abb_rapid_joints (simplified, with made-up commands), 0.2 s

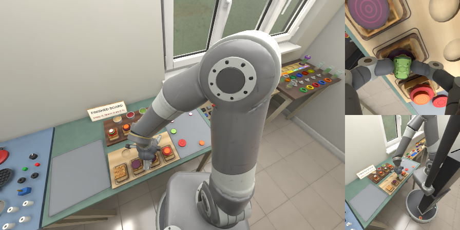R joints -14 18 45 138 -38 36 77, 265 289 65, 3 0 -100, 100 -7 3, 23, tips 0 -25 158, 30 120 161, 0 22 160, -30 123 158. Torso joints 766. Base. Camera 15 160 778, 61 2 -79, 4 -100 0
MoveAbsJ [-13.8,18.3,44.9,138.1,-37.7,35.9,76.8], v10, fine, tool0;
g_MoveTo 23.3;
Set_thumb [0.0,-24.8,157.9];
Set_index [30.3,119.8,161.4];
Set_middle [0.0,21.8,160.2];
Set_ring [-30.3,123.3,158.3];
Set_torso [765.8];
Set_base [0.0,0.0,0.0];

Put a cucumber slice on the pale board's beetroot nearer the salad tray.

MoveAbsJ [-14.0,18.4,44.8,138.2,-37.8,35.8,77.0], v10, fine, tool0;
g_MoveTo 30.1;
Set_thumb [0.0,-28.8,157.9];
Set_index [30.3,121.7,160.6];
Set_middle [0.0,25.8,160.2];
Set_ring [-30.3,123.0,158.3];
